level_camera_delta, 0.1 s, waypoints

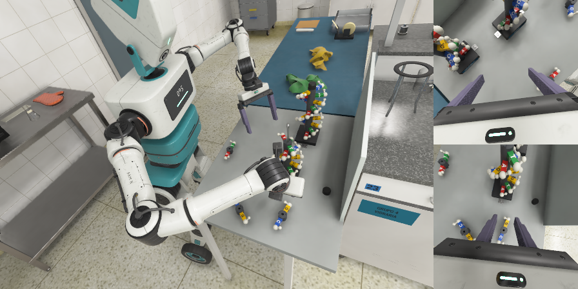R 90 659 437, 19 89 41, 91 0 -41, 49. L 71 670 799, 15 94 -29, -88 0 -47, 128. Base. Camera 780, -14 68 72, 98 20 0

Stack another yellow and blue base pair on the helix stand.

R485550467499523501500 L500501500500499500500 B500500500
